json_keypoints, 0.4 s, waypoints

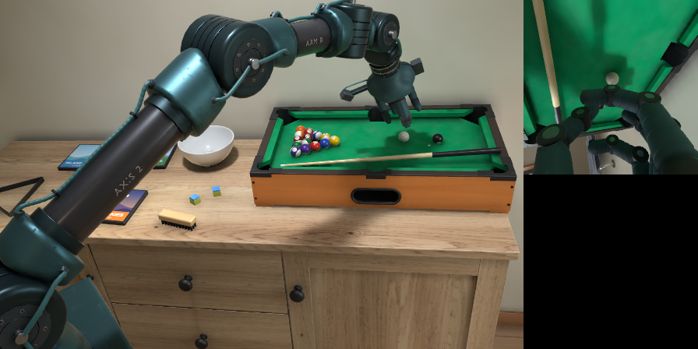R 886 128 163, 43 6 -90, 46 84 28, 30, tips 0 -25 144, 35 -20 117, 12 23 146, -12 22 146, -35 -20 116. Camera 77 -590 727, 42 72 -55, 82 -57 -11
{"arm": {"points": [834.1, 120.1, 271.2, 874.6, 106.9, 156.3, 897.3, 148.7, 170.2], "thumb": [0.0, -25.1, 144.2], "index": [34.5, -20.0, 116.6], "middle": [11.5, 22.8, 146.3], "ring": [-11.5, 22.5, 146.4], "little": [-34.5, -20.2, 116.0]}}

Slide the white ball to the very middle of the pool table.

{"arm": {"points": [834.8, 131.6, 268.7, 890.7, 114.4, 161.0, 892.3, 164.2, 165.6], "thumb": [0.0, -25.4, 144.3], "index": [34.5, -20.8, 109.0], "middle": [11.5, 23.2, 146.4], "ring": [-11.5, 23.3, 146.5], "little": [-34.5, -20.9, 108.2]}}
